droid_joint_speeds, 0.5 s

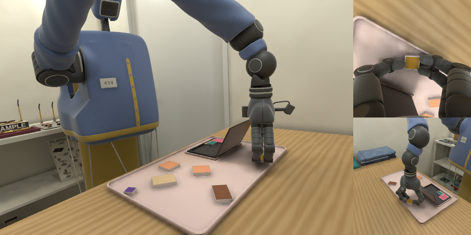R joints 120 -5 -127 95 -48 27 -118, 710 192 17, -1 0 -100, 62 -78 -1, 28, tips 0 -26 158, 15 25 160, -15 24 160. Torso joints 540. Camera 1055 -328 260, -81 55 -18, 57 82 -7

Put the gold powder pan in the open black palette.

[0.06, 0.06, 0.13, -0.01, -0.14, 0.08, 0.38, 0.92, 0.000, 0.006, -0.001, 0.000, -0.008, -0.002, 0.000, -0.006, -0.001, 0.000]
